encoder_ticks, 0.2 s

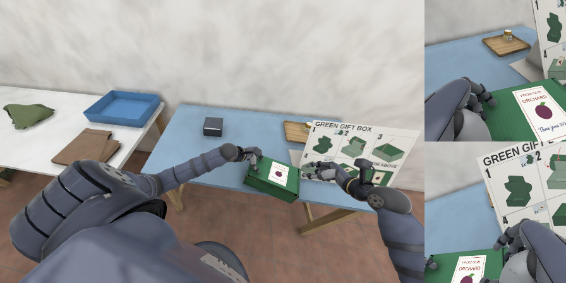R joints 28 34 -31 102 52 -56 59, 577 -102 173, -1 74 -67, 99 -11 -13, 29, tips 15 17 124, 15 77 125, 7 44 75, -10 41 66, -21 39 60. L joints 16 25 -31 108 23 -56 59, 543 71 104, 11 -59 -80, -99 -16 -2, 39, tips 16 -9 124, 15 -83 125, 6 -43 74, -10 -40 66, -21 -39 60. Torso joints 765. Base. Head 35 48. Camera 115 45 674, 55 38 -74, 57 -82 0
2370,2439,1692,3209,2642,1416,2715,29,15,17,124,15,77,125,7,44,75,-10,41,66,-21,39,60,2226,2330,1697,3271,2314,1412,2724,39,16,-9,124,15,-83,125,6,-43,74,-10,-40,66,-21,-39,60,765,0,0,2048,2446,2595

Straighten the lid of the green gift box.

2371,2438,1692,3208,2643,1416,2715,29,15,17,124,15,77,125,7,44,75,-10,41,66,-21,39,59,2218,2327,1694,3257,2308,1431,2720,38,14,-10,124,15,-83,125,6,-43,74,-10,-40,65,-21,-39,60,765,0,0,2048,2446,2595
